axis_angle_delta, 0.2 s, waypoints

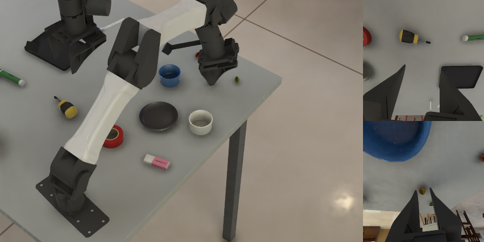R 568 -257 17, 21 -26 -94, 79 62 0, 27. L 274 -21 117, -1 3 -100, 3 100 3, 75. Camera -298 -1047 1162, 46 48 -75, 71 -70 -1

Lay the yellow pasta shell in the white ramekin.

right position: 0.0 0.0 -0.1; rotation: -0.04 1.00 0.04 0.1; gripper: 2.8
